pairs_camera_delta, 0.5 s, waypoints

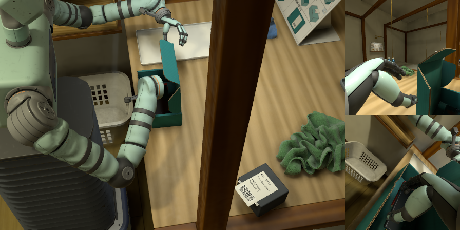R -94 -55 1574, -2 61 79, -8 -79 60, 53, tips 13 6 105, 18 71 105, 3 72 105. L 5 -265 1607, 1 100 -9, -86 5 50, 49, tips 13 -9 104, 18 -70 105, 4 -70 105. Base. Camera 2082, -1 -61 -79

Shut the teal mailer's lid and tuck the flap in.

R: position x=+18 y=-2 z=-112 rotation rx=+8.8 ry=-0.3 rz=+11.8 grip=-11 thumb thumb_x=+0 thumb_y=+4 thumb_z=+0 index index_x=+0 index_y=-3 index_z=+0 middle middle_x=+0 middle_y=-2 middle_z=-1 | L: position x=+0 y=+0 z=+0 rotation rx=+0.2 ry=+0.0 rz=+0.0 grip=+1 thumb thumb_x=+1 thumb_y=+0 thumb_z=+0 index index_x=-1 index_y=+1 index_z=+0 middle middle_x=+0 middle_y=+0 middle_z=+0 | base forward=+0 left=+0 turn_left=+0.0
